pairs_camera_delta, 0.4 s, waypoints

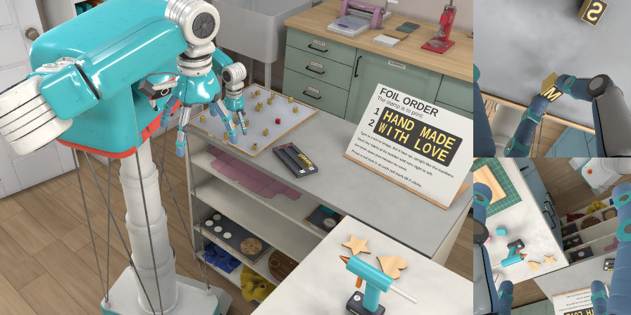R -73 -53 836, -1 79 61, 37 -56 74, 126, tips 0 -73 123, 72 0 123, 0 72 123, -72 0 123. L -12 -134 1719, -1 80 61, 88 -28 39, 15, tips 0 14 123, 92 0 112, 0 -14 124, -90 0 113. Base. Camera 990, 1 -79 -61

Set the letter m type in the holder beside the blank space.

R: position x=+0 y=+0 z=+0 ring ring_x=+0 ring_y=+0 ring_z=+0 | L: position x=+51 y=-5 z=-46 rotation rx=+0.0 ry=+0.2 rz=+0.1 grip=-14 thumb thumb_x=+0 thumb_y=-3 thumb_z=-1 index index_x=+1 index_y=+0 index_z=-1 middle middle_x=+0 middle_y=+4 middle_z=-2 ring ring_x=+0 ring_y=+0 ring_z=+0
